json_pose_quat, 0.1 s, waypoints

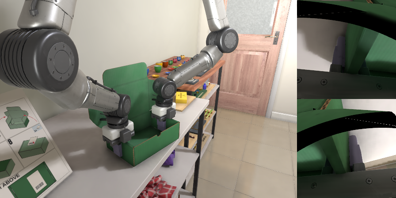R 44 -48 24, 0 1 -100, -11 -99 -1, 12. L 68 180 25, 0 0 -100, -11 -99 0, 9. Base. Camera -389 576 457, 59 -72 -37, -78 -63 -1
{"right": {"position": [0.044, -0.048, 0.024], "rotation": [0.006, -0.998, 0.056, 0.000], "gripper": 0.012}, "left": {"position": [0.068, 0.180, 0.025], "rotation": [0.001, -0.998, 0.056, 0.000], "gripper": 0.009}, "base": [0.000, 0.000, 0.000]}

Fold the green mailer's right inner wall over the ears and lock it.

{"right": {"position": [0.044, -0.049, 0.012], "rotation": [0.007, -0.998, 0.056, 0.001]}, "left": {"rotation": [-0.003, -0.998, 0.059, 0.001], "gripper": 0.007}}
